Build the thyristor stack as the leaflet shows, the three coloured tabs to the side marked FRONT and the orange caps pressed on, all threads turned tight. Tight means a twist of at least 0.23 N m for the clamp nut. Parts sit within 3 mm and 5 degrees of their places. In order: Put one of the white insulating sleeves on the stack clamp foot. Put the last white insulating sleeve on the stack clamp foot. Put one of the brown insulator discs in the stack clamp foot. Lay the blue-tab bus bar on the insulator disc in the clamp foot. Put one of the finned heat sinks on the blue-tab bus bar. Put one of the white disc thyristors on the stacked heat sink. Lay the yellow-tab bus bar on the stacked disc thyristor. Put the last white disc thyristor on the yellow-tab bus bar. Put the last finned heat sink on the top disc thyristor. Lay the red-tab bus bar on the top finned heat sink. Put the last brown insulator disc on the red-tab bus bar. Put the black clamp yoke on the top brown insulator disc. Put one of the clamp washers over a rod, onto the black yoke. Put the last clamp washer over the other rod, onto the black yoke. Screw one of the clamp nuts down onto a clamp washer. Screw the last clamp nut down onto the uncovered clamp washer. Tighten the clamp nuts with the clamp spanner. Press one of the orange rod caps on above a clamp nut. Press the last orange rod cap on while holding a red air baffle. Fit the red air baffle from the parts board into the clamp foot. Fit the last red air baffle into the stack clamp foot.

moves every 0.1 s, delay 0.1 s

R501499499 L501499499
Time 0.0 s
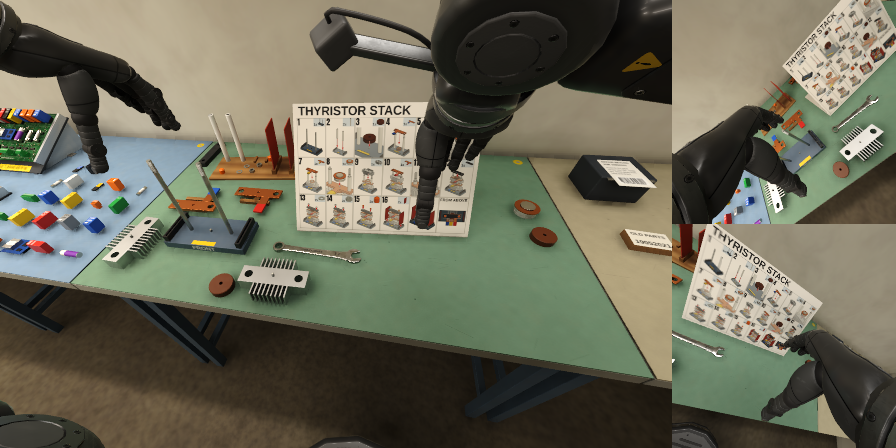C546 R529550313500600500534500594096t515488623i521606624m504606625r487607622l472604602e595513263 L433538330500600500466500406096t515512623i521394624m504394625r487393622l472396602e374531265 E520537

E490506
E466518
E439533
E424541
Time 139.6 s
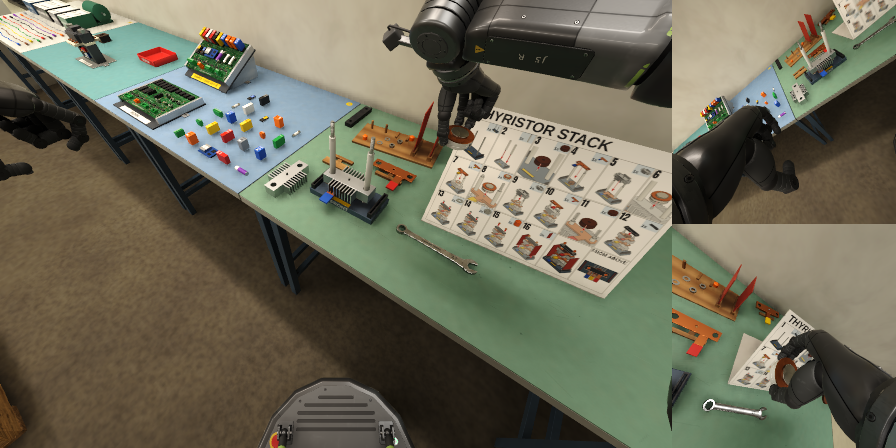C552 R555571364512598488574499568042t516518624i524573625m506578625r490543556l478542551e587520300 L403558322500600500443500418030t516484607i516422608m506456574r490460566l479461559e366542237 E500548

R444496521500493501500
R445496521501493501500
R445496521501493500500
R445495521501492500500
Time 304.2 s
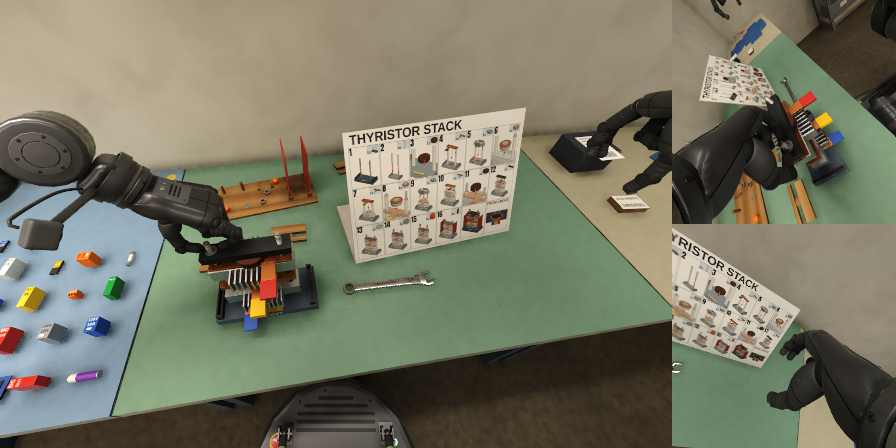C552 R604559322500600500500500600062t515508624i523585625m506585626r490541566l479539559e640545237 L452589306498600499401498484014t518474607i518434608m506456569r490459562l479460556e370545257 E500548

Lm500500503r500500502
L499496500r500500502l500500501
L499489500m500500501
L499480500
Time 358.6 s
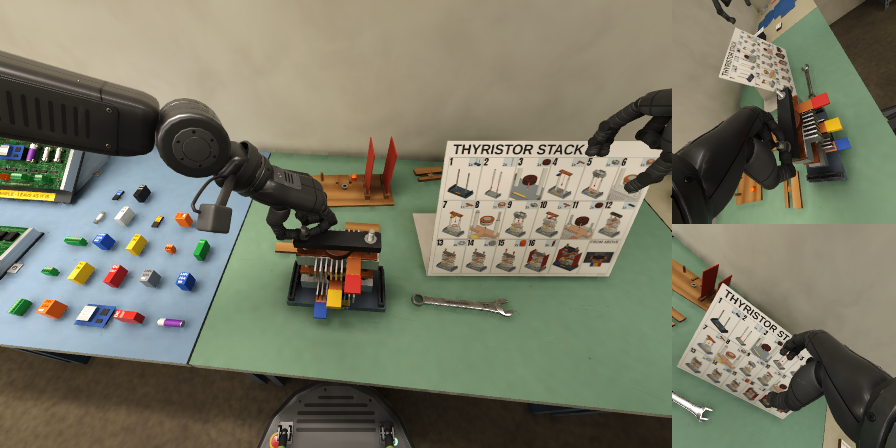C552 R604559322500600500500500600062t515508624i523585625m506585626r490541566l479539559e639544237 L490588312499600500402499480007t518470606i518439607m506456574r491460566l478460559e403503282 E500548

L499500501500553500500t501491497i502507497l501500497
L499500500499561500500t500491496i501508497m500500497r500500497e512550534
L501499499499564500500t500492497m500500497r500500497l500500498
L501499499499564500500m500500497r500500497l500500498e541521532
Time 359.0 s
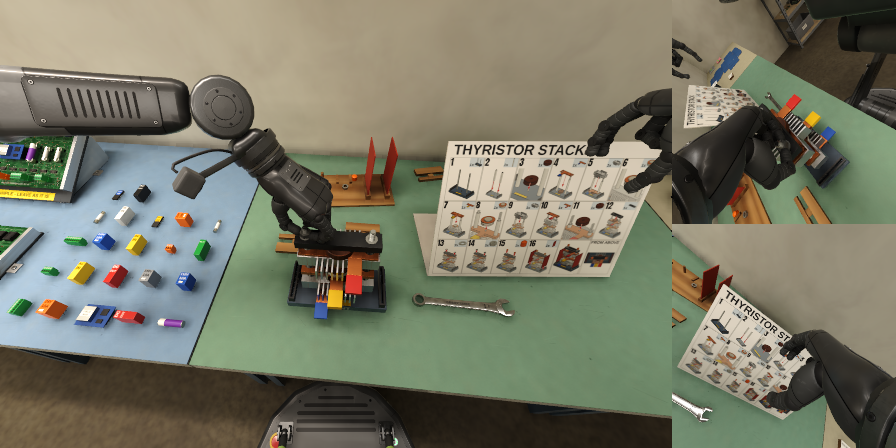C552 R604559322500600500500500600062t515508624i523585625m506585626r490541566l479539559e640544237 L490588312499600501411498545004t518467605i518440607m506456570r490460562l479460556e401522292 E500548

L501499499499564499500m500500497r500500497l500500498
L500499499499564500500m500500497r500500497l500499498e551509525
L500500498499565500500e553505521
L500500498500564500500m500500497r500499498l500499498e552497515
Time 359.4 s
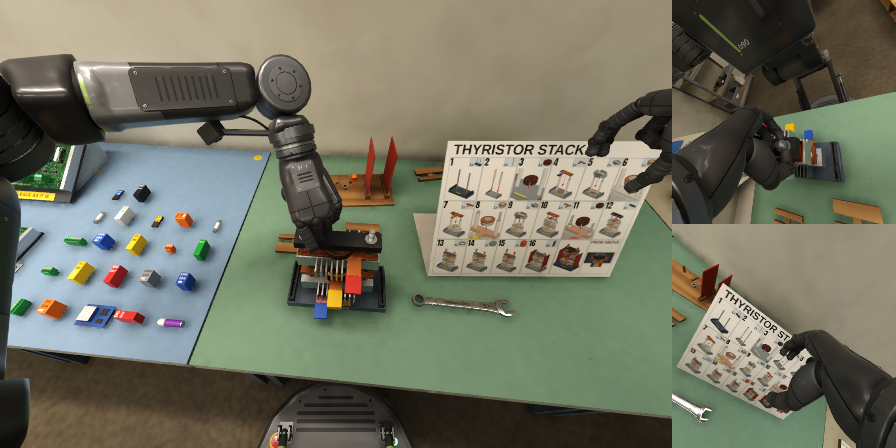C552 R604559322500600500500500600062t515508624i523585625m506585626r490541566l479539559e640544237 L490588311500600500473500596004t518467606i518440607m506456567r491460559l479460554e417529303 E500548

L500500498500565500500e548493511
L499499498500564501500
L499500498500565501500m500499498r499499499l500499498e535496505
L499499498500565501500e528491501
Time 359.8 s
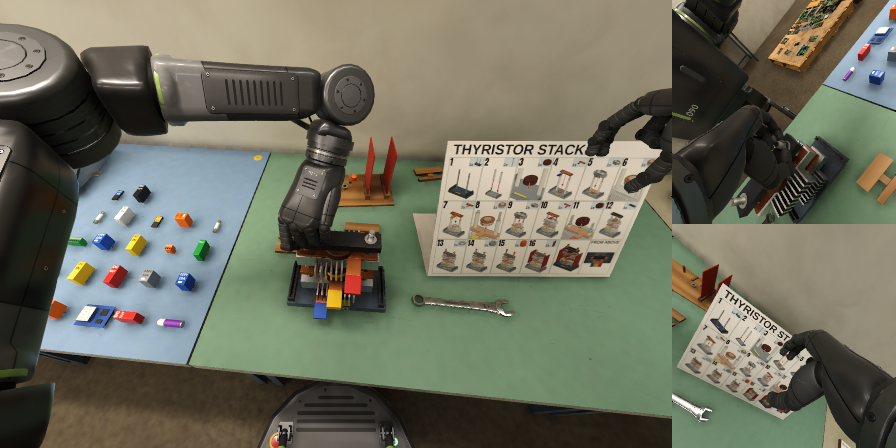C552 R604559322500600500500500600062t515508624i523585625m506585626r490541566l479539559e639544237 L490588311500600501561499579004t518467606i518440607m506456564r490459557l478459552e436528307 E500548

L498499498500561501500e522482497
L498499498500556501500r500499499e516477494
L498500497500547501500t500494497i501506497e505495499
L498500497500531501500t500498499i501502499e500510503
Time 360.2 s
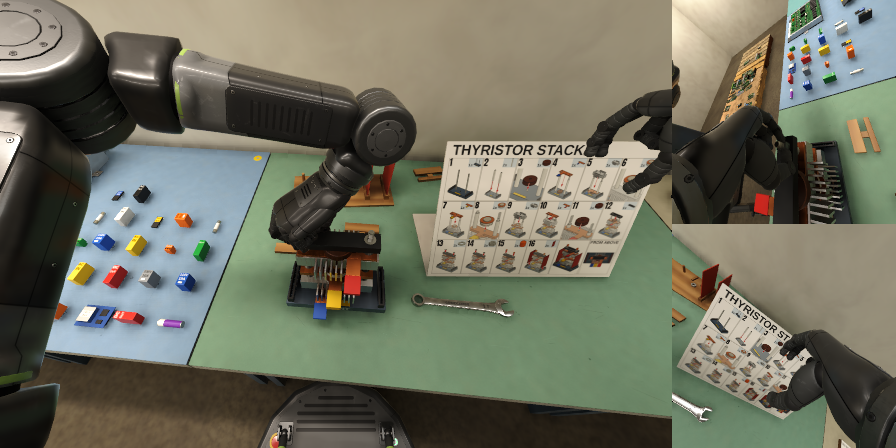C552 R603559322500600500500500600062t515508624i523585625m506585626r490541566l479539559e639544237 L489588311500600501598500518005t519467606i518440607m506455563r490458556l478458551e441522306 E500548

L499500497t500501500i500499500r500501501
L499501497500504500500t499501500i500499500
L499500497t499503501i499498500
L499500497t499503501i499498500
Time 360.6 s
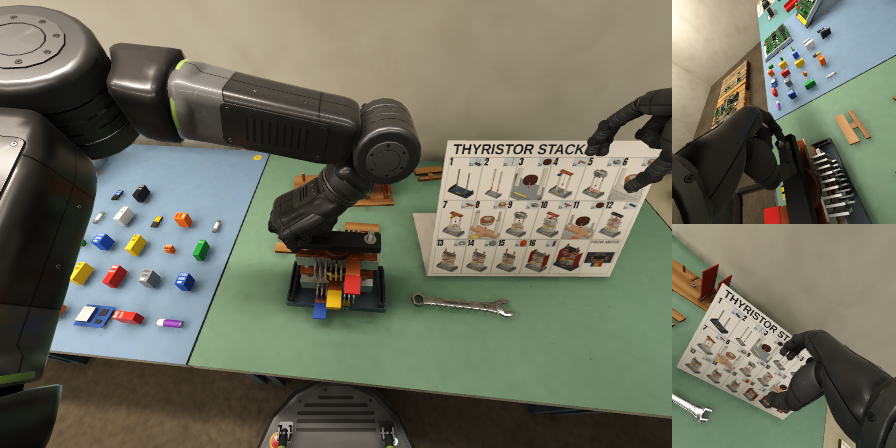C552 R603559322500600500500500600062t515508624i523585625m506585626r490541566l479539559e639544237 L489588310500600500600500506007t519468606i518438607m506455563r490459557l478458551e441525307 E500548

Lt499504502i500497500
Lt499503500i500498500
hold
hold
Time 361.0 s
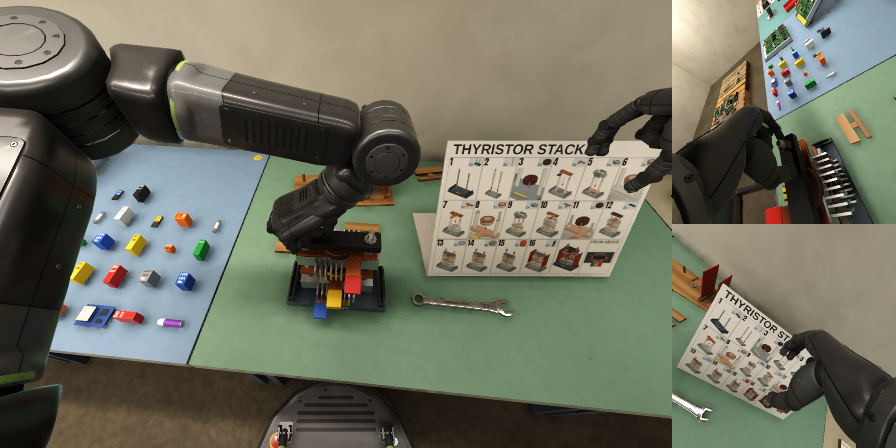C552 R603559322500600500500500600062t515508624i523585625m506585626r490541566l479539559e639544237 L489588310500600500600500506012t518472606i518436607m506455563r490459557l478458551e441525307 E500548

Lt500501499
Lt500500499
L499499499501497500500t500499500
L499499499500490500500e504493498
L500499499500475500500m500501502r500500501l500501501e506489497
L500499500500458499500m500501504r500500502l500500502
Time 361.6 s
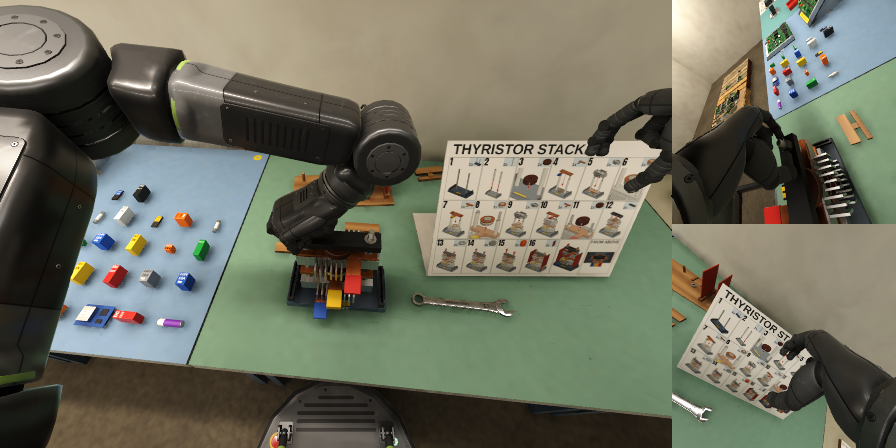C552 R604558322500600500500500600062t515508624i523585625m506585626r490541566l479539559e639544237 L489588310500600501599500511011t518472606i518436607m506455563r490459557l478458551e441524307 E500548

L500499500501446499500l500501501e494504501
L500500500500440499500i500499500m500500505r500500503l500500501e486507501
L500500500500439499500m500500506r500500504l501503503
L500499501500439499500e473506498
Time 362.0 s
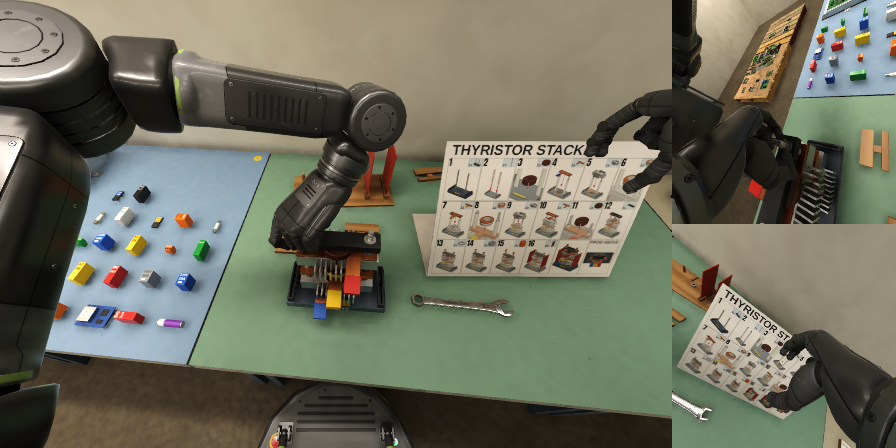C552 R603559322500600500500500600062t515508624i523585625m506585626r490541566l479539559e639544237 L490589310500600501567499575011t518471606i518435607m506456568r490459560l478459552e437525307 E500548

L499499501500440499500i499499501r500500503l501502503
L499499501500440499500t499500500r500500502
L499499500500440499500l500500501e454500487
L499499500500440499500l500500501
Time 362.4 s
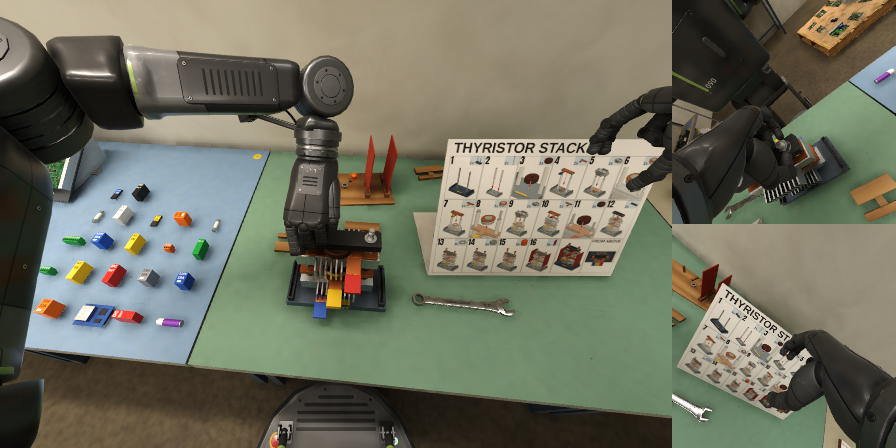C552 R603558322500600500500500600062t515508624i523585625m506585626r490541566l479539559e639544237 L490588311499600501493499600011t517471606i517435608m506456572r490460563l479461556e422526303 E500548

L498499500500440499500e454490478
L498500500500439499500t501500500l500499501
L498500500501440499500e459481470
L498500500501439499500l500499501
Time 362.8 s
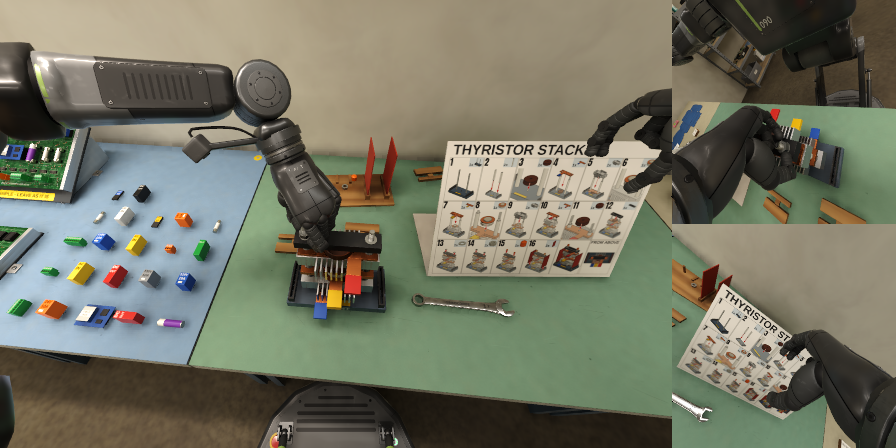C552 R604559322500600500500500600062t515508624i523585625m506585626r490541566l479539559e640544237 L490588311499600501431499572011t517472606i517435607m506456572r490460564l478461557e410524298 E500548

L498499500501441499500t500495500i500504501m500500502r500500502l501500503e479463467
L498500499501441499500e498444465
L498500499501452499500i501505500
L499499498501472499500t500502500i501505500
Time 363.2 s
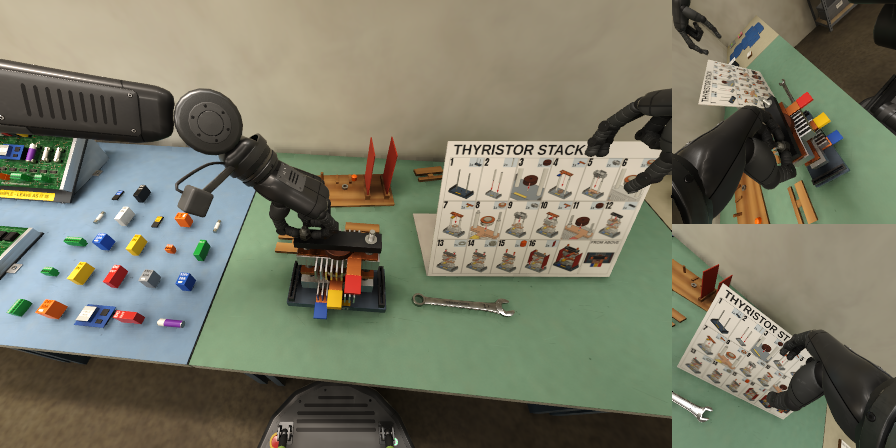C552 R604559322500600500500500600062t515508624i523585625m506585626r490541566l479539559e640544237 L490588312499600501400499493007t517469607i518438608m506456573r490460566l479461560e403504283 E500548

L500500499500499500500i500501500
L499501499500527501500t501498498i500502498r500500499l500500499
L498501499500547501500t501492497i501505497m500500497r500500497l500500497
L498501499500558500500t501490496i502508496m500500497e501559534
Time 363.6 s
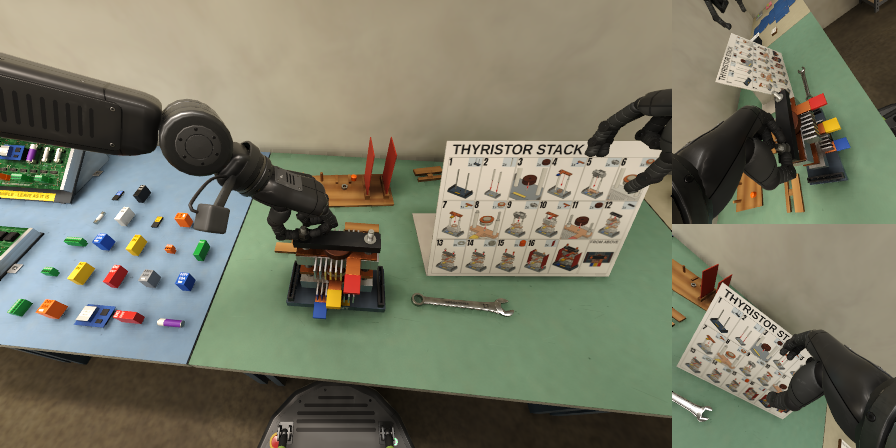C552 R604559322500600500500500600062t515508624i523585625m506585626r490541566l479539559e639544237 L490588312499600501400499498007t518470606i518440607m506456573r490459565l479461559e399514287 E500548

L500501499500563500500r500500497
L500500498500565500500t500491496i501509496m500500497r500500497l501499497e536528534
L500500498500565500500m500500497
L500500497500565501500m500500497r500500497e550511528
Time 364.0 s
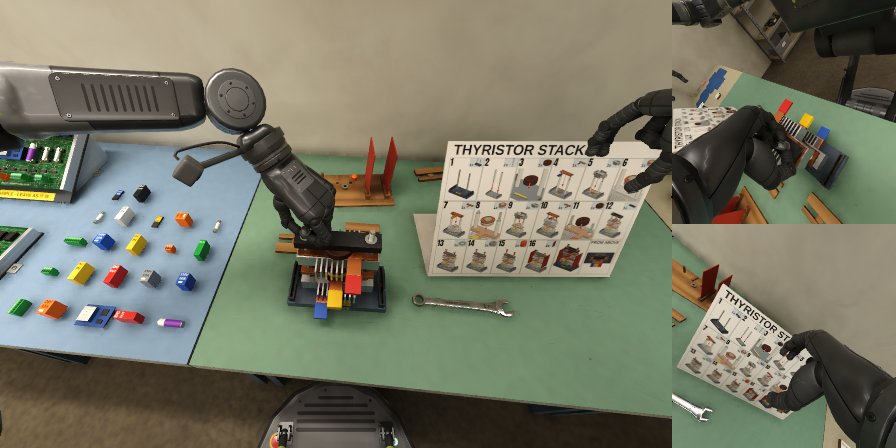C552 R604559322500600500500500600062t515508624i523585625m506585626r490541566l479539559e640544237 L490588311500600501428499570005t519468606i519441607m506456570r490460562l479460556e410527299 E500548

L501501497500565501500m500500497r500500497l500500498
L501500497500565501500e553503519
L500501497499565501500m500500497r500499497l500500498e550496513
L500500496500566501500e548492509
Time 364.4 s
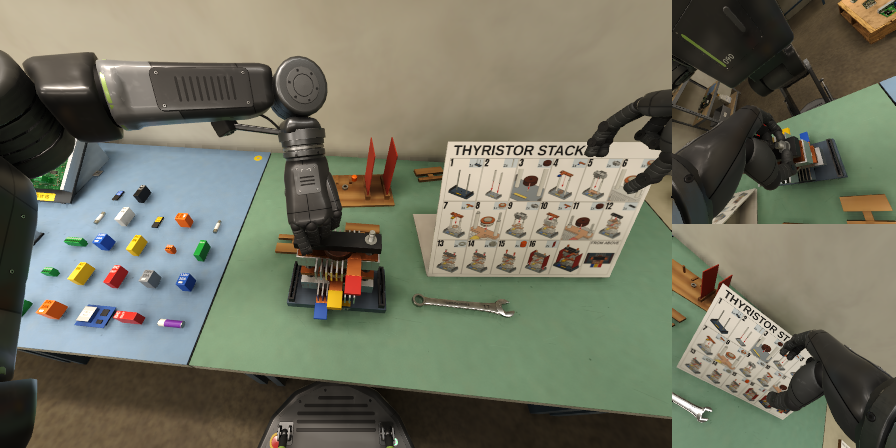C552 R604559322500600500500500600062t515508624i523585625m506585626r490541566l479539559e640544236 L490588311500600501493499600005t519468607i518441607m507456567r491460559l479460553e423529305 E500548

L500500496500565501500t498491495m500500497l500499498e540495506
L499501496500565501500e531495503
L499500497500564501500m500499498r499499499e527490500
L499500497500559502500e520487498
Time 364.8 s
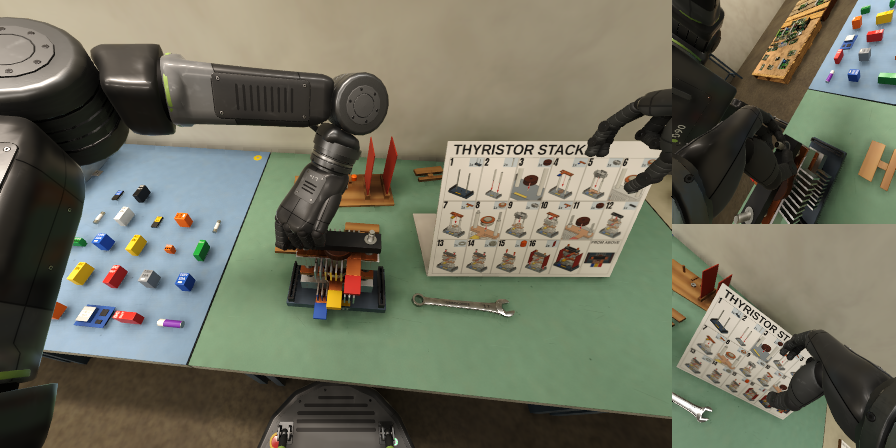C552 R604559322500600500500500600062t515508624i523585625m506585626r490541566l479539559e639544236 L490588310501600501569499572005t520468607i518441607m507456563r491459557l479459551e437526307 E500548

L499500496500553502500e512487497
L499501495500542501500t499495497i501505498e503506502
L500501495500525501500t500499500i500501500e500513504
Lt500501500i500499500r501500500e501510503
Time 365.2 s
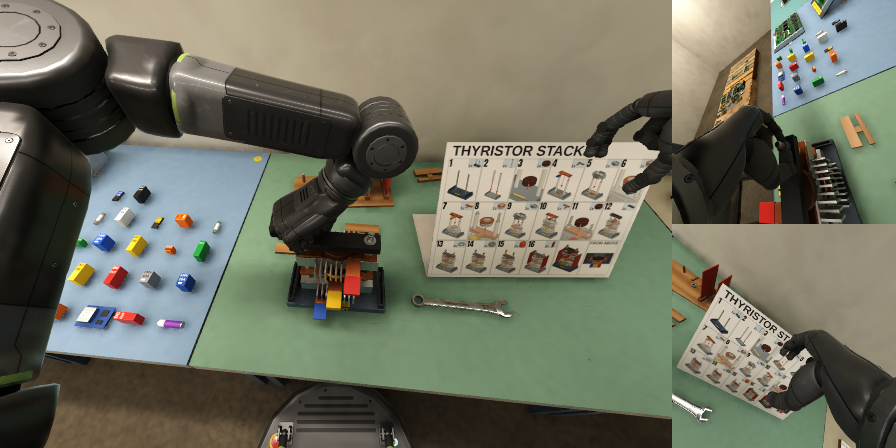C552 R603559322500600500500500600062t515508624i523585625m506585626r490541566l479539559e639544236 L489589311500600501599500512005t520468607i518441607m507455562r490458556l478459551e441524306 E500548

Lt499502500i500498500
L500501497t499503500i500498500
Lt499504500i500497500
Lt499504501i499497501
